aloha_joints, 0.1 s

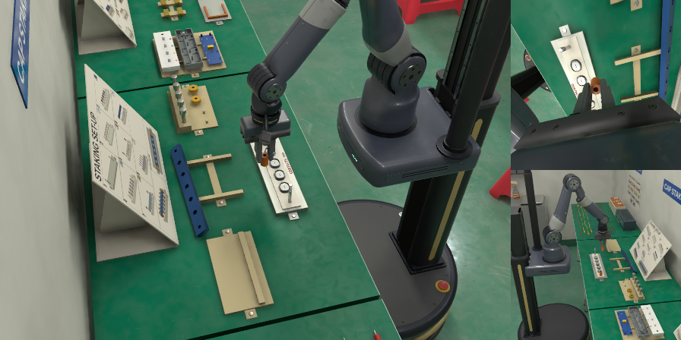R joints -12 30 107 0 43 -79, 415 76 923, 1 0 -100, 100 3 1, 18. Torso joints 526. Base. Camera 698 1082 1925, -18 -68 -71, -97 25 0
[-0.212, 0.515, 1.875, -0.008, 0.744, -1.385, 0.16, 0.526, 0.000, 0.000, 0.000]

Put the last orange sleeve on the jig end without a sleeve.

[-0.350, 0.518, 1.877, 0.002, 0.739, -1.227, 0.00, 0.526, 0.000, 0.000, 0.001]
